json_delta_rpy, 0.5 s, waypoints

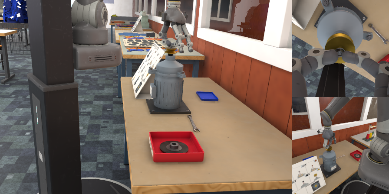R 479 4 314, 0 0 -100, 9 -100 0, 5, tips 0 -16 158, 30 98 175, 0 13 160, -30 95 176. Base. Camera -400 -1036 488, 55 78 -31, 82 -57 4

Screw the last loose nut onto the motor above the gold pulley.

{"arm": {"position": {"x": -1.0, "y": -0.1, "z": -1.1}, "rotation": {"roll": 0.1, "pitch": -0.1, "yaw": -57.9}, "grip": 0.00, "thumb": {"thumb_x": 0.0, "thumb_y": 5.9, "thumb_z": -3.2}, "index": {"index_x": 0.0, "index_y": -0.4, "index_z": 0.2}, "middle": {"middle_x": 0.0, "middle_y": -8.9, "middle_z": -4.4}, "ring": {"ring_x": 0.0, "ring_y": -0.4, "ring_z": 0.2}}, "base": {"forward": 0.1, "left": 0.0, "turn_left": 0.0}}
